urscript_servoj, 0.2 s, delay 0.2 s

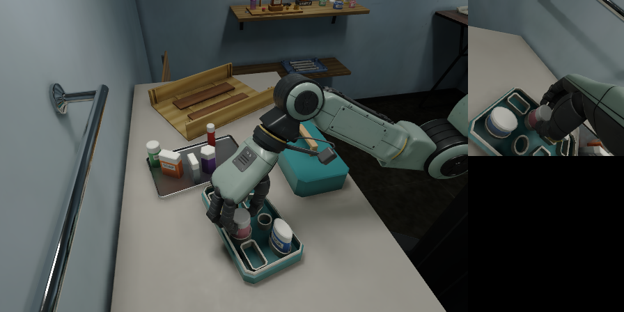R joints 8 18 100 18 -85 -28, 667 1 74, 2 -1 -100, 91 41 1, 35, tips 20 28 149, 32 81 150, 8 82 150, -13 51 67. Torso joints 634. Base. Camera 739 336 553, -13 -73 -67, -99 17 0
servoj([0.1348, 0.3216, 1.7417, 0.3189, -1.4820, -0.4887])
rq_move(178)
set_thumb([0.020, 0.028, 0.149])
set_index([0.032, 0.081, 0.150])
set_middle([0.008, 0.082, 0.150])
set_ring([-0.013, 0.051, 0.067])
set_torso([0.634])
set_base([0.000, 0.000, 0.0000])

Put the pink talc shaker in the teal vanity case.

servoj([0.1352, 0.3261, 1.7538, 0.3189, -1.4973, -0.4837])
rq_move(155)
set_thumb([0.020, 0.023, 0.148])
set_index([0.031, 0.088, 0.150])
set_middle([0.008, 0.089, 0.150])
set_ring([-0.013, 0.050, 0.071])
